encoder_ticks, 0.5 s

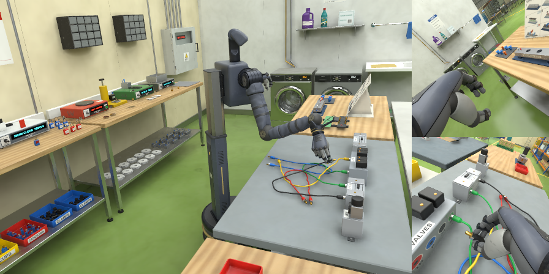R joints 2 22 59 96 -20 -85 75, 246 -742 87, 28 -25 -93, -65 -76 1, 10, tips 15 34 124, 23 59 125, 5 60 125, -10 43 56, -22 42 51. L joints 4 44 8 133 13 -88 46, 489 408 244, 32 14 -94, -81 -47 -35, 33, tips 15 -23 124, 23 -71 125, 6 -70 126, -10 -40 66, -21 -39 59. Torso joints 791. Base. Camera -712 -2030 778, 24 91 -33, 96 -28 -8
2075,2298,2717,3145,1818,1076,2904,10,15,34,124,23,59,125,5,60,125,-10,43,56,-22,42,51,2097,2554,2135,3556,2194,1041,2566,33,15,-23,124,23,-71,125,6,-70,126,-10,-40,66,-21,-39,59,791,0,0,2048

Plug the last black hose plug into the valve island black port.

2080,2293,2719,3126,1811,1095,2921,0,17,61,113,21,45,119,5,47,119,-10,43,56,-21,42,51,2097,2554,2134,3556,2193,1041,2566,32,15,-23,124,24,-71,125,6,-70,126,-10,-40,66,-22,-39,59,791,0,0,2048
